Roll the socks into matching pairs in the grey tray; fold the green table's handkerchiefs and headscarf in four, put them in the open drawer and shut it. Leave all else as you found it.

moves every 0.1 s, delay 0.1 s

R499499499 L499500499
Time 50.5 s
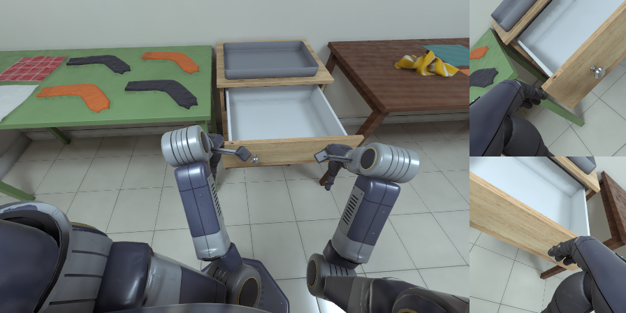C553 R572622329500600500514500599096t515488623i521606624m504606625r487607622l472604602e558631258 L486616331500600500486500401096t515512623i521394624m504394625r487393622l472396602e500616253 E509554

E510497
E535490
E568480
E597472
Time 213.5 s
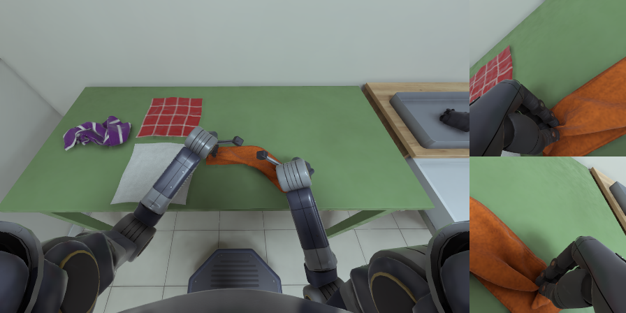C555 R549648327500600500560500580000t513543624i522548625m505553626r488547622l472549609e555633240 L480648355500600500508500400000t515462625i522448626m504450625r487453622l472451610e435626273 E500556

Rt501479501i499523502m499522500r498528501l499528501 Lt501515500i501478501m500477501r499471501l498475501
Rt502472501i498528501m500526499r499529500l501529499 L500500499t501527500i503472500m500473501r499471500l500474500
Rt503466500i498526499m501521499r501520499l503521498 Lt500530500i501476498m500479499r501480499
Rt501477498i497520497r502510499 Lt500516499i500489498m500490499r501491498l501491499
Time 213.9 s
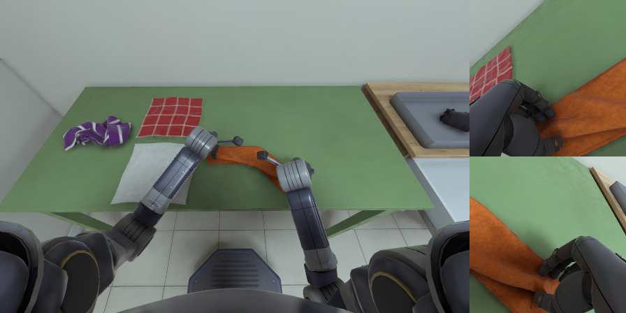C555 R550648327500600500560500580034t515524625i522570626m504575625r486575623l471577610e555633240 L480648355500600500508500400038t515478625i521425627m504425626r486425623l470425611e435626273 E500556

Rt500491499i497514497m500503500 Lt500504499r501497499l502494499
Rt499501500i498509498l500501500 Lt500499500
Rt499504501
Ri501496502
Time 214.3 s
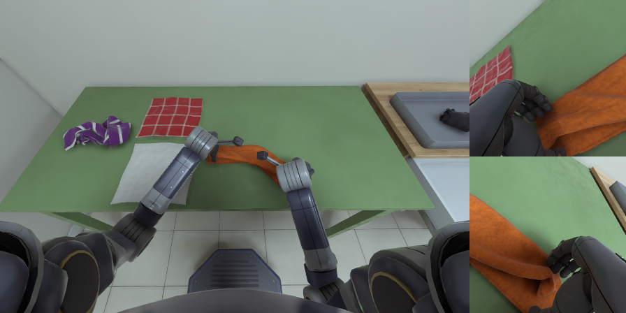C555 R550648327500600500560500580058t515511624i519587623m504581625r488581622l472582609e555633240 L480648355500600500508500400052t515487624i521420625m504420625r487419622l473417610e435626273 E500556

Ri502494502
hold
Ri501497500
R499500499 L500500499
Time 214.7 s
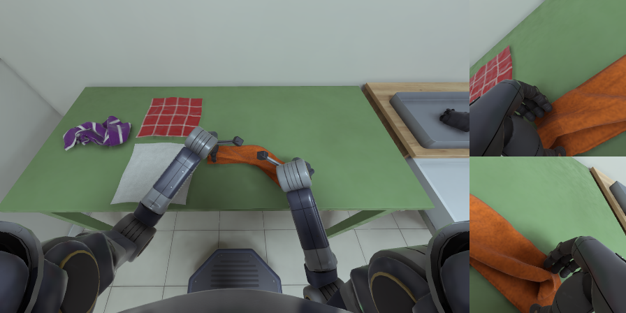C555 R550648327500600500560500580053t515513624i521582625m504581625r488581622l472583609e555633240 L480648355500600500508500400052t515486624i521420625m504420625r487419622l473417609e435626273 E500556

R499501499i500499500
R500501499 L500501499
hold
hold
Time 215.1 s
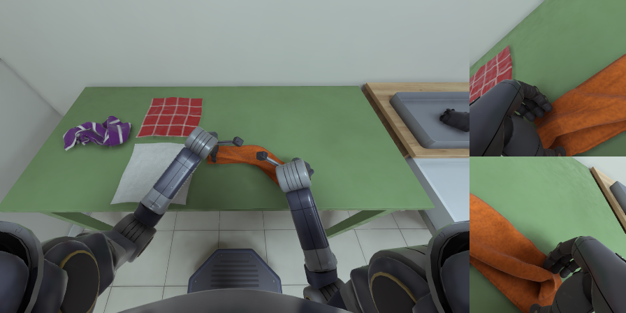C555 R550648327500600500560500580053t515513624i521581625m504581625r488581622l472583609e556633239 L480648355500600500508500400052t515486624i521420625m504420625r487419622l473417609e435627273 E500556

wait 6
R500497499500498501500 L499495499
R500492499500495500500 L498487499
R500488499500493500500 L497481500
R500485499500491500500 L496479499
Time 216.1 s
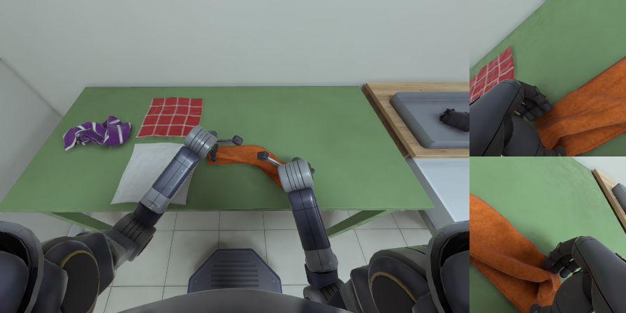C555 R550647327500600500557500582053t515513624i521581625m504581625r488581622l472583609e555633239 L479646355500600500508500400052t515486624i521420625m504420625r487419622l473417609e434626274 E500556

R501485499500489500500 L495480499
R501488499500488500500 L494484499
R501491499501488500500 L491486499500501500500
R500494499501488500500 L488487499
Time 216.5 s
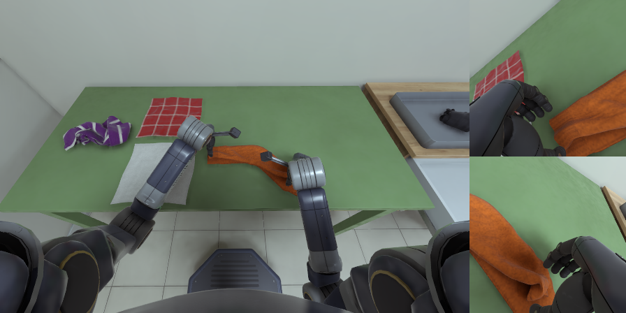C555 R550641327500600500544500590053t515513624i521580625m504581625r488581622l472583609e555633240 L477638355500600500508500400052t515486624i521420625m504420625r487419622l473417609e433624277 E500556

R500496498500487500500 L486488499500501500500
R501497498500486500500 L485488499
R501497498500486500500 L483488499
R501497498500486500500 L480489499500501500500
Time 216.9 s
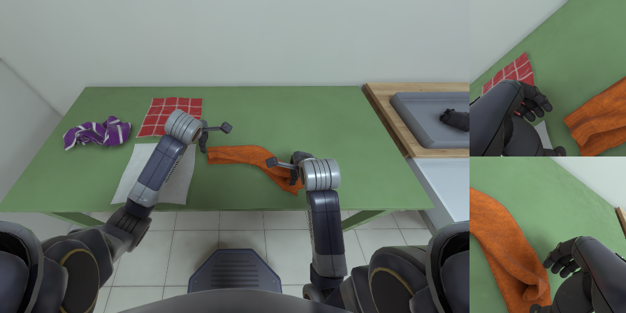C555 R550639327500600500524500597053t515513624i521580625m504581625r488581622l472583609e554633239 L471632355500600500507500400052t515486624i521420625m504420625r487419622l473417609e431624277 E500556

R501497498500485500500 L477489498
R501497498500485500500 L475489498500501501500e489498497
R501497498500485500500 L473490498e488498497
R501497498500485500500 L471491498500501500500e489499495
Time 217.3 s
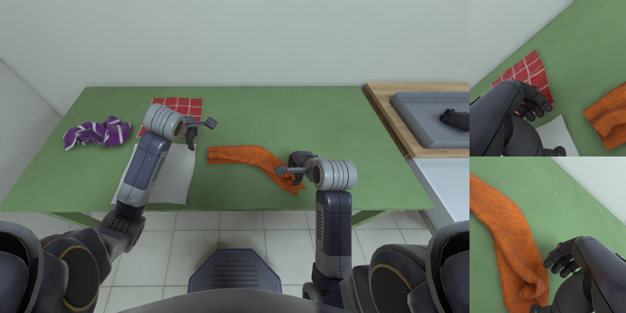C555 R551638326500600500502500600053t515513624i521580625m504581625r488581622l472583609e554633239 L461627354500600500505500400052t515486624i521420625m504420625r487419622l473417609e428623276 E500556

R501498498500485500500 L469492498
R501498498500485500500 L468492498500501500500
R502498498500486500500 L466493498
R501498498500486501500 L464494498
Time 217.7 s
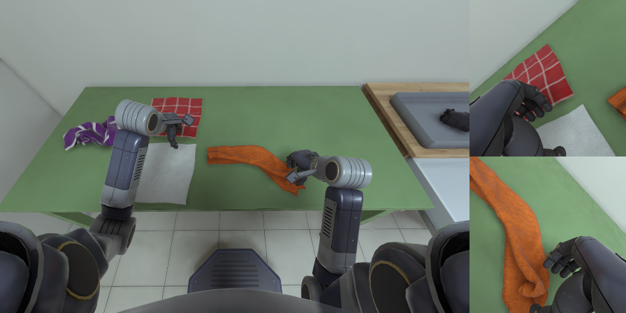C555 R551637326500600500478500598053t515513624i521580625m504581625r488581622l472583609e553633241 L447624354500600500504500400052t515486624i521420625m504420625r487419622l473417609e423623273 E500556

R501499497500486501500 L464495498500501500500
R501499498500486500500 L464495498
R502499498500487500500 L464496497
R502499498500488500500 L464497497500501500500
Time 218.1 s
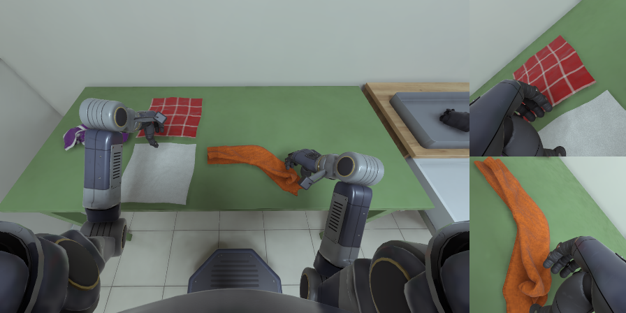C555 R551636325500600500457500590053t515513624i521580625m504581625r488581622l472583609e553633245 L431622353500600500503500400052t515486624i521420625m504420625r487419622l473417609e419622271 E500556

R501499497500489500500 L465498498e487496495
R501499498500490500500 L467498498
R501500498500491500500 L469498498
R501500498500491500500 L471499498
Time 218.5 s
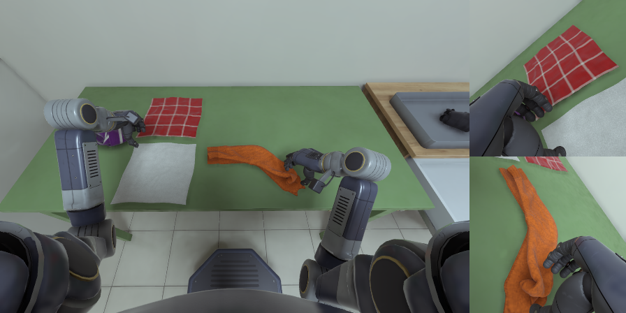C555 R552636325500600500442500582053t515513624i521580625m504581625r488581622l472583609e554633249 L415621352500600500502500400052t515486624i521420625m504420625r487419622l473417609e415621269 E500556

R502499499500494500500 L479499498
R501499499 L492499498
R500500499500499500500 L499499499
hold
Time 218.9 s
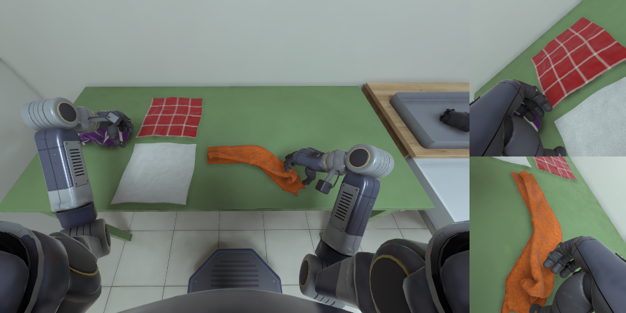C555 R552636324500600500435500576053t515513624i521580625m504581625r488581622l472583609e554633251 L406621351500600500502500400052t515486624i521420625m504420625r487419622l473417609e412619268 E500556

R501500499
hold
hold
L501499499500501500500
hold
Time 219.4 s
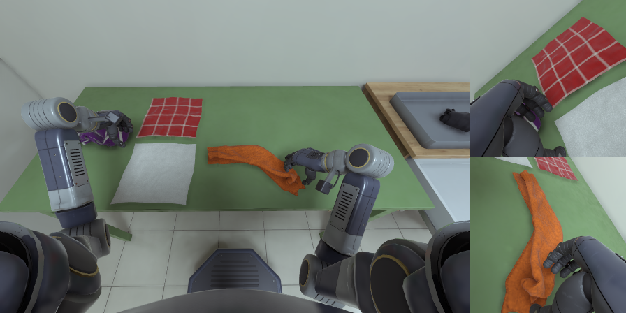C555 R552636324500600500434500576053t515513624i521580625m504581625r488581622l472583609e554633251 L406621352500600500502500400052t515486624i521420625m504420625r487419622l473417609e412619268 E500556

L501499499
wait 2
R501504498501501501500t500496500i500504500m500504500r500504500l501503500
R502508498501502501500
R502511498501502501500l500504500
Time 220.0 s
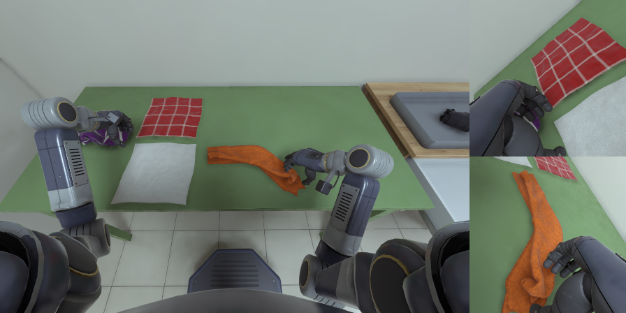C555 R552637324499600500435499576054t515512624i521581625m504581625r488582622l472583609e554633250 L407621352500600500501500400052t515486624i521420625m504420625r487419622l473417609e412619268 E500556

R502513498502502501500l500502500
R502514499
R501514499501501501500
R500514499
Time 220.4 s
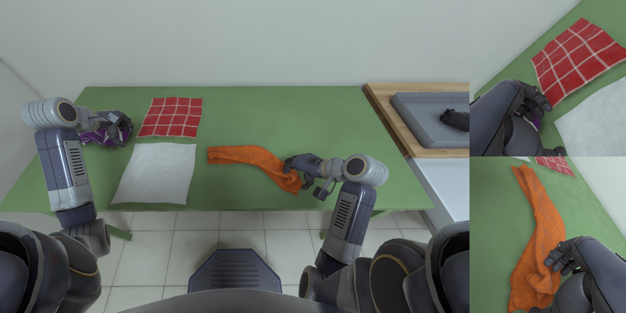C555 R553643324498600502437497578061t515509624i521584625m504584625r488585622l473587609e553633244 L407621352500600500501500400052t515486624i521420625m504420625r487419622l473417609e412619268 E500556

R501513499
R501512499
R500510499
R500505499
